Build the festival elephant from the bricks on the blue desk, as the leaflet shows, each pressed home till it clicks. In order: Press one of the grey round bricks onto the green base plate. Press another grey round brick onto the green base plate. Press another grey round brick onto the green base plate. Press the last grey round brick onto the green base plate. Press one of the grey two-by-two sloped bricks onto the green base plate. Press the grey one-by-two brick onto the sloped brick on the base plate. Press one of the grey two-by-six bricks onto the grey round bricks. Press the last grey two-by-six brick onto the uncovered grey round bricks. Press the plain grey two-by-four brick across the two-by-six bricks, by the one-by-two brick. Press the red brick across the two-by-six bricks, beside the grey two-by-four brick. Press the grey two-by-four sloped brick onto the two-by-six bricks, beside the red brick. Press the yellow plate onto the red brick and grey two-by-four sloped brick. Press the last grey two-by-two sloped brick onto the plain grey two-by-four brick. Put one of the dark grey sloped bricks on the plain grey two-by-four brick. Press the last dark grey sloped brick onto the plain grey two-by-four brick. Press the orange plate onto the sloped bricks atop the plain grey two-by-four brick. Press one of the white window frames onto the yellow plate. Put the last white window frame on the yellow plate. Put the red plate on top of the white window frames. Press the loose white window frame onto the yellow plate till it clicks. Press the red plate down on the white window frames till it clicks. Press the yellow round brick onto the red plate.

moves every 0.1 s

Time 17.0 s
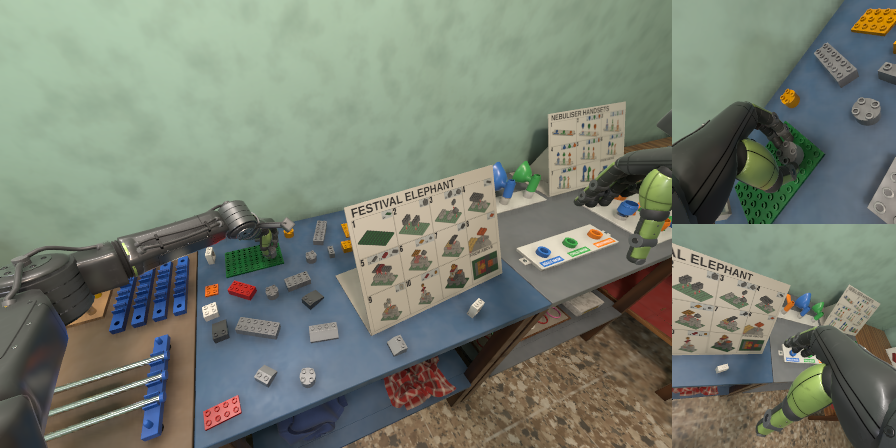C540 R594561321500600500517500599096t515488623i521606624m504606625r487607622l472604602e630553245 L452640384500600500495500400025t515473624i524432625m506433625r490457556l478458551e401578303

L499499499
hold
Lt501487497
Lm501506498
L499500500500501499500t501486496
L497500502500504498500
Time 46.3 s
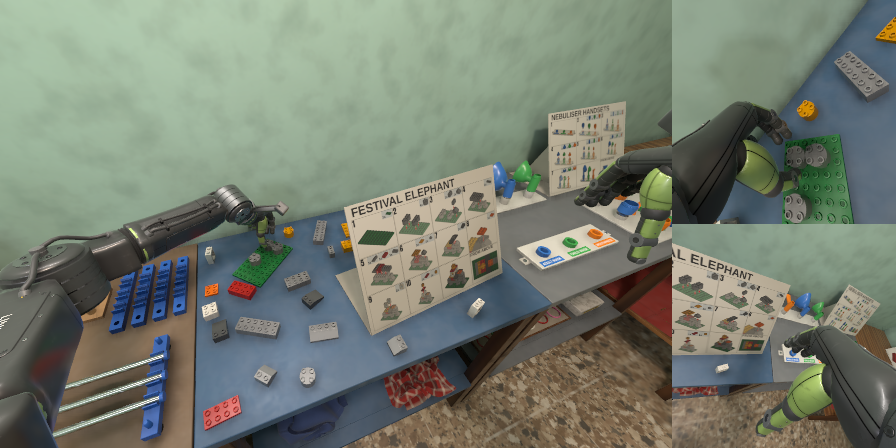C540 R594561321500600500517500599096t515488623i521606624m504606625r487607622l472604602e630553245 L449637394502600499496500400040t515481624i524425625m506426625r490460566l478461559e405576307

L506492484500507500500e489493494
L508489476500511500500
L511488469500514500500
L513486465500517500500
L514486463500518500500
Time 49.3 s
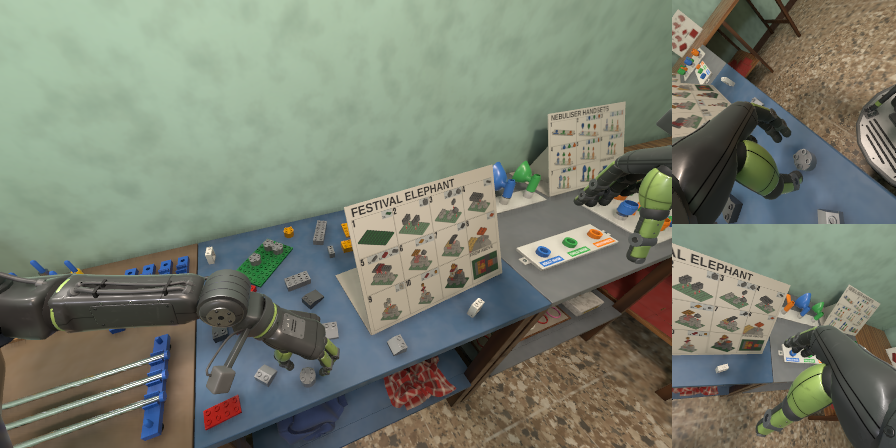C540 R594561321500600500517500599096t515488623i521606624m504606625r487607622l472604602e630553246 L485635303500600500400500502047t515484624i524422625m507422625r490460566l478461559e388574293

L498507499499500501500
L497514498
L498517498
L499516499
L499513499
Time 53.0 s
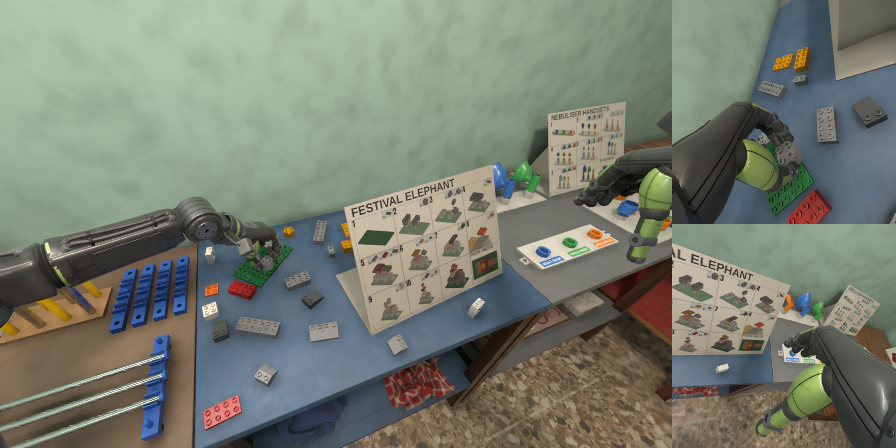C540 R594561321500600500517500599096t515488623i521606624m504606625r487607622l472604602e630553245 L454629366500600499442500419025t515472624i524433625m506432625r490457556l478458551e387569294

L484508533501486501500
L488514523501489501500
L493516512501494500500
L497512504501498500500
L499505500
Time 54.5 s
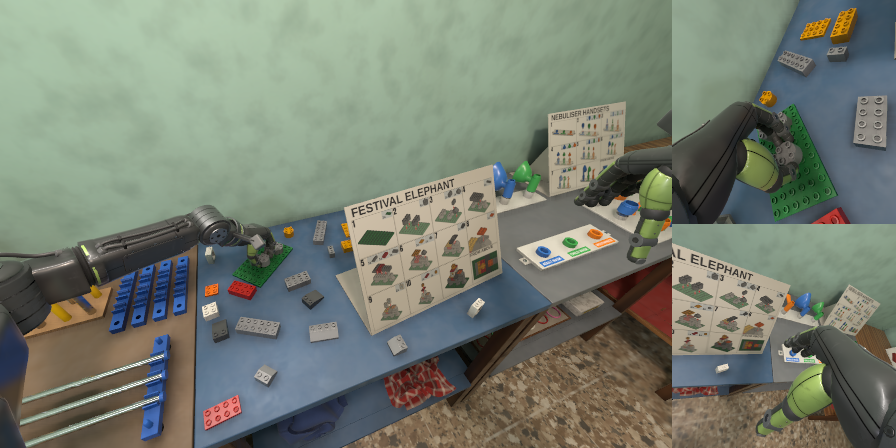C540 R594561321500600500517500599096t515488623i521606624m504606625r487607622l472604602e630553245 L449641376501600499459499409025t515472624i524433625m506432625r490457556l478458551e392575297

L500503499
L499503499
L500503499
L500502499
L500502499
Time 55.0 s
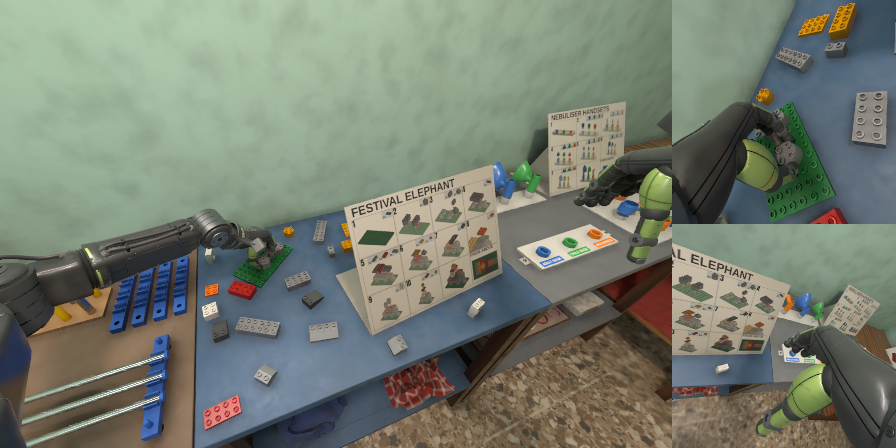C540 R594561321500600500517500599096t515488623i521606624m504606625r487607622l472604602e630553245 L449643376501600499459499409025t515472624i524433625m506432625r490457556l478458551e392575297

L499504499
L499506499t501486496i498507498m500507498
L499508499t501485496
L499510499t502484496i499507498
L499510499t502483495
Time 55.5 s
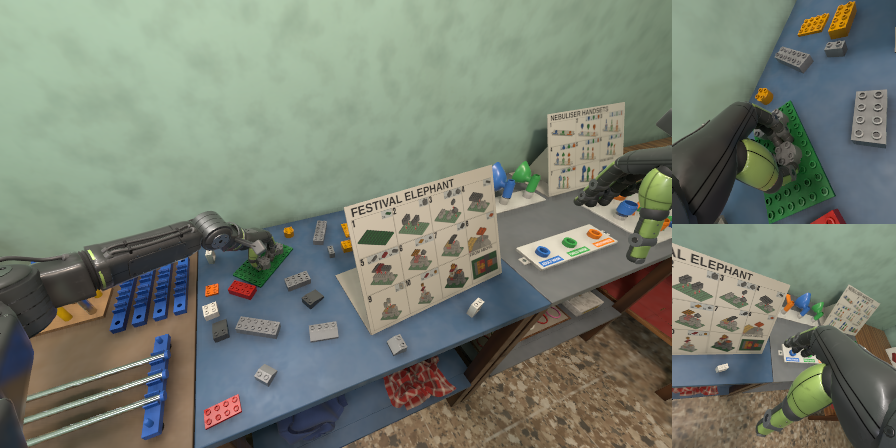C540 R594561321500600500517500599096t515488623i521606624m504606625r487607622l472604602e630553246 L449644377501600500459500409024t515473624i523434625m506432624r490457556l478458551e393576298

L499509499i499507498
Lt502482495
Li499507498m499507498
L499505499t502480494
L499501499
L499501499i499508498
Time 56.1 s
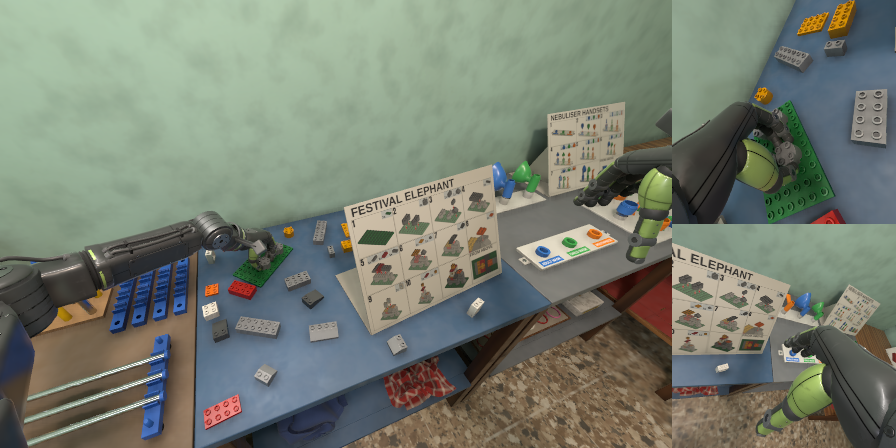C540 R594561321500600500517500599096t515488623i521606624m504606625r487607622l472604602e630553246 L449644377501600499459500409024t515473623i524434625m506433624r490457556l478458551e393576298

L499501499
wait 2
Lt501490498i499504499m500504499
Lt500501500i500501500m500501500
Lt500502500i500498500m500498500
Lt500504500i500496500m500496500
Lt500504500i500495500m500495500
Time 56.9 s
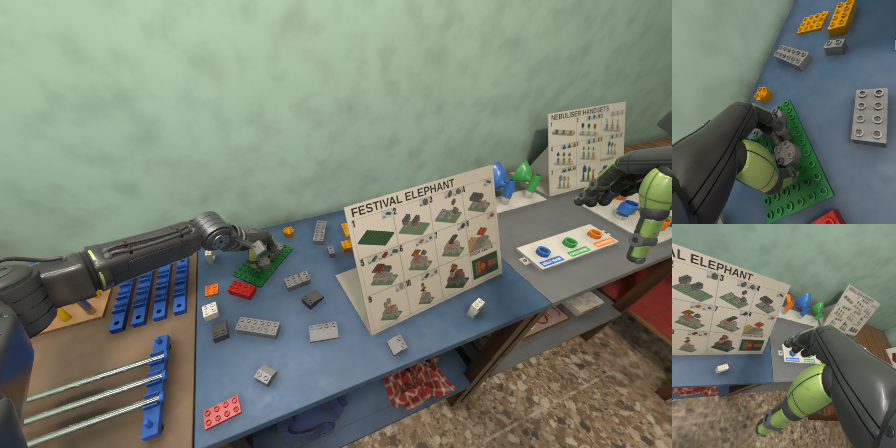C540 R594561321500600500517500599096t515488623i521606624m504606625r487607622l472604602e630553245 L449645376501600499459500409030t515475624i524431625m506429624r490457556l478458551e393576297

Li500497500m500497500
Lm500499500
Li500499500
L500496499
L500490499
L500484499t500501500i500499500r500501502l500501501
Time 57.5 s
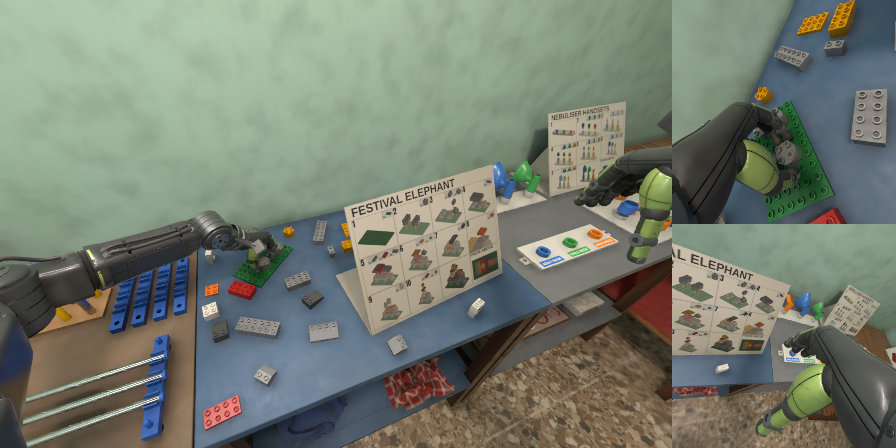C540 R594561321500600500517500599096t515488623i521606624m504606625r487607622l472604602e630553245 L449643376501600499459499409035t515478624i524428625m506427625r490457556l478458551e393576297

L499481499t500502500i500498500m500499500r500502506l501502505
L499485499t500502501r500501505l500501504
L500492500m501499501r500501503l501502504
Li500499501r500500502l501502503
Lr500500502l501501503
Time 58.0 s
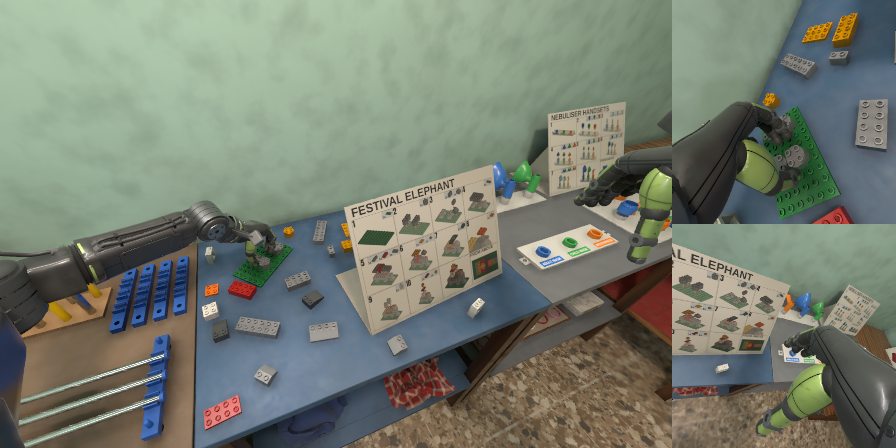C540 R594561321500600500517500599096t515488623i521606624m504606625r487607622l472604602e630553245 L449638376501600499459499409039t514480625i524426625m506426625r490459562l479461556e392574297

Lr500500502
L500496496500502500500t501504500i500496500m500496500r500500502
L501492490500506500500r500500502l500500501
L503486484500510500500r500500502l500500501e491491493
L504481478500513500500e489487492
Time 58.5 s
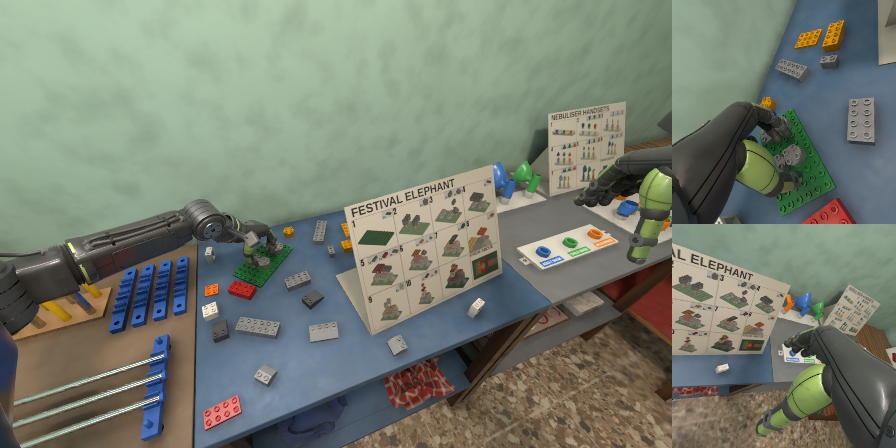C540 R594561321500600500517500599096t515488623i521606624m504606625r487607622l472604602e630553245 L450635373501600499452499413047t515484625i524422626m507422626r490459565l479461559e389572295

L505479474500515500500r500501501
L505479471500517500500
L505480470500519500500
L505482470500519500500
L506485470500519500500
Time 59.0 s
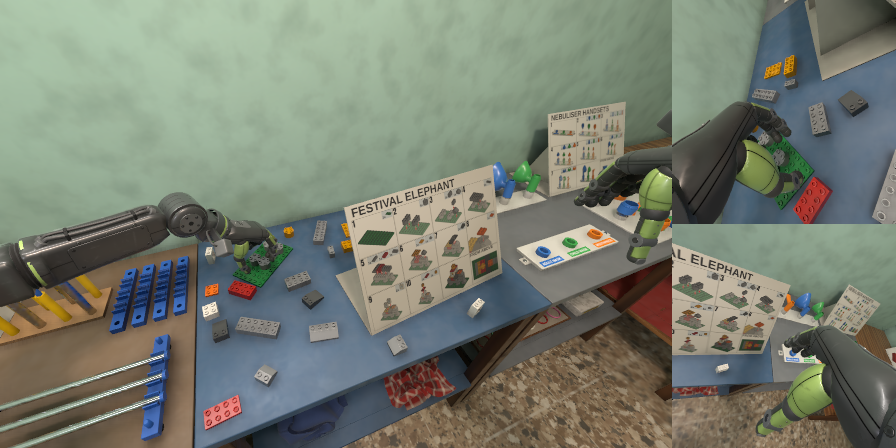C540 R594561321500600500517500599096t515488623i521606624m504606625r487607622l472604602e630553245 L452625358500600499427500432047t515484625i524422626m507422626r490460566l479461559e383567289

L506489470500519500500
L506494469499519500500
L506498469499518500500
L506500470500518500500
L506503470500519500500
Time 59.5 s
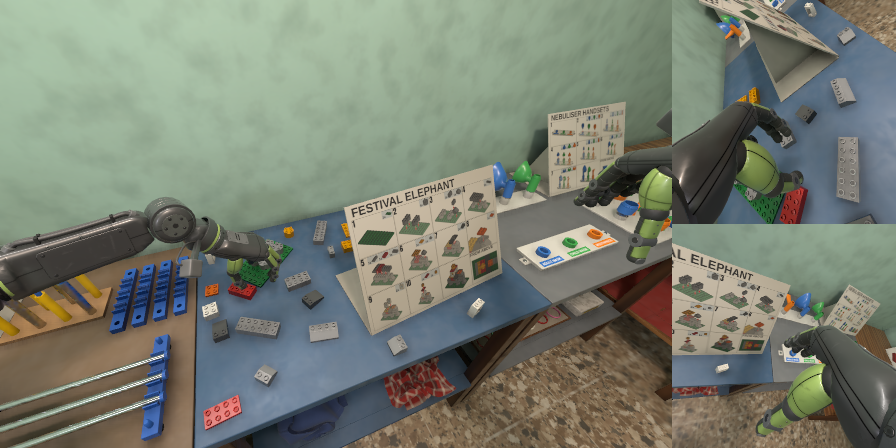C540 R594561321500600500517500599096t515488623i521606624m504606625r487607622l472604602e630553245 L456622342500600500408500461047t515484625i524422626m507422626r490460566l479461559e379566284

L506505470500519500500
L506506470499519500500
L506506470499518500500
L506506469500518499500
L505505469500519500500
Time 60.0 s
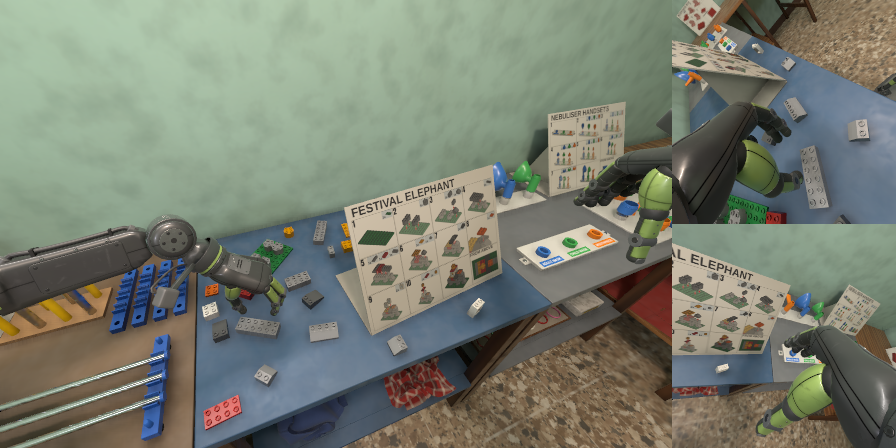C540 R594561321500600500517500599096t515488623i521606624m504606625r487607622l472604602e630553245 L459625326500600500400500495047t515484625i524422626m507422626r490460566l479461559e378567281

L505505470500519500500e500500500
L506505470500518500500e501498502
L506506470500518500500e501500502
L506508472500517500500e502506502
L505510474500516500500e503507503
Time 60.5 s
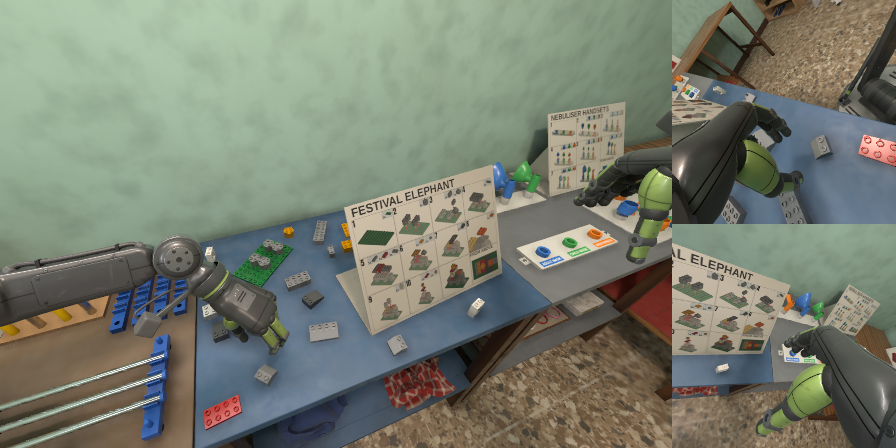C540 R594561321500600500517500599096t515488623i521606624m504606625r487607622l472604602e630553246 L462629311500600500404500529047t515484625i524422626m507422626r490460566l479461559e378568282

L504512479500513500500
L502513486500508500500
L501511492499504500500
hold
hold
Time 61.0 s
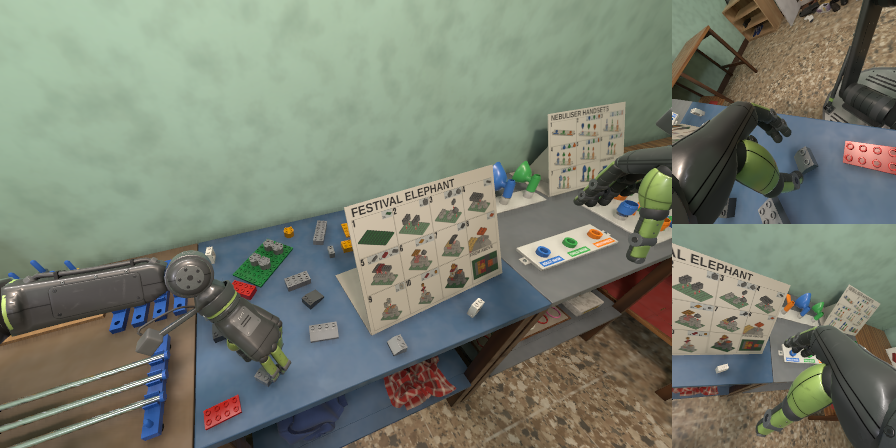C540 R594561321500600500517500599096t515488623i521606624m504606625r487607622l472604602e630553246 L463635304500600500409500542047t515484625i524422626m507422626r490460566l479461559e379570283

hold
hold
L499508499501500500500
L498517499
L499520499
L499519499
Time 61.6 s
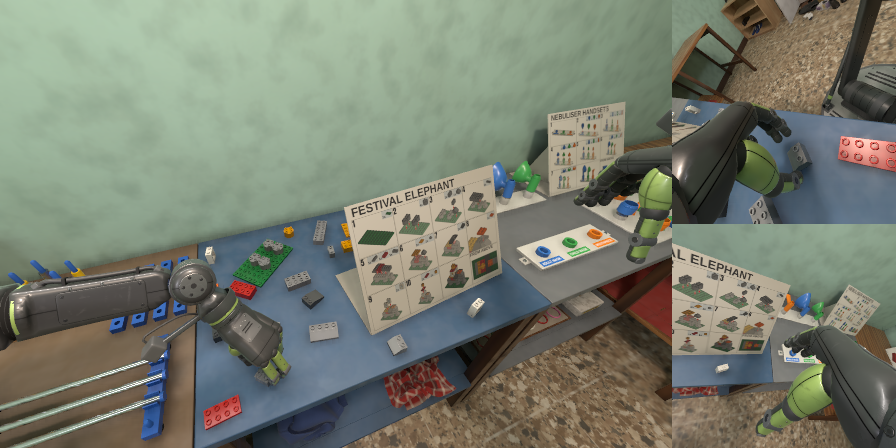C540 R594561321500600500517500599096t515488623i521606624m504606625r487607622l472604602e630553246 L463640304500600500409500542047t515484625i524422626m507422626r490460566l479461559e380572283

L500515499
L500511499
L500506499
L500503500
hold
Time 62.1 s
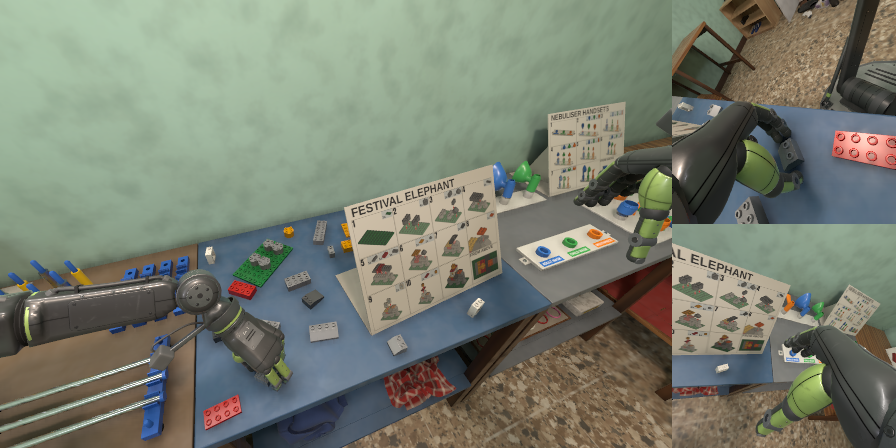C540 R594561321500600500517500599096t515488623i521606624m504606625r487607622l472604602e630553246 L463646304500600500409500542047t515484625i524422626m507422626r490460566l479461559e381575284

L499500499
hold
hold
L500499499t500494500i500507500m500506500
Lt500497500i499502500m500502500
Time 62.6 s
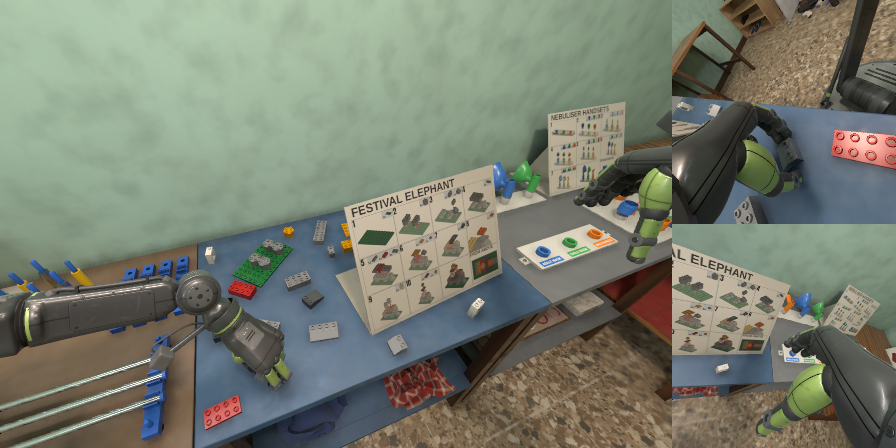C540 R594561321500600500517500599096t515488623i521606624m504606625r487607622l472604602e630553246 L463646304500600500409500542042t515482625i524425626m507425626r490460566l479461559e381575284

Lt500487498i499506499m500506498r500500498l500499499
Lt500495500i500506500m500506500r500500501l500500501
Li500505500m500505500r500500501
Lt500499501i500504500m500504501
Lt500496500i500504500m500504500
Lt501489497i499506498m499505498r500500498l501499499
